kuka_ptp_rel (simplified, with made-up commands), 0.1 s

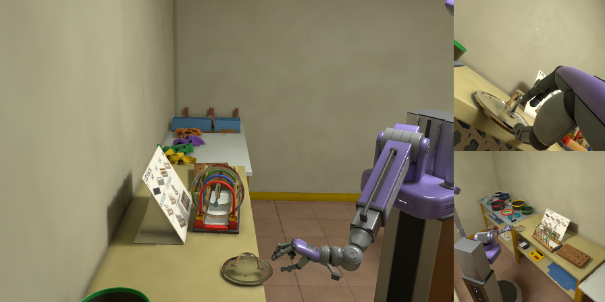R joints -23 58 58 -104 -67 124, 653 47 889, 60 -51 -61, 47 -40 79, 36, tips 15 22 122, 23 73 123, 7 73 123, -8 32 78, -18 32 70. Torso joints 707. Base. Camera 1457 1038 1659, -49 -82 -29, -86 51 2

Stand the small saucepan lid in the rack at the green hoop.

PTP_REL {A1 0.77, A2 -1.15, A3 12.3, A4 -2.37, A5 -1.07, A6 1.97}
GRIP(36.6)
